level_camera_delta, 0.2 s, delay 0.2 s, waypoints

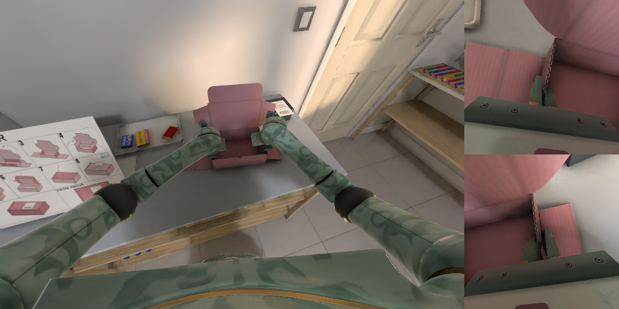R 131 539 453, -2 87 50, 99 -4 12, 16. L -90 558 432, -7 86 51, 99 0 14, 3. Base. Camera 1356, 0 81 58, 100 0 0

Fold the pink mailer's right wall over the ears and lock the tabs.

R504502502501499506484 L500506500499500500498
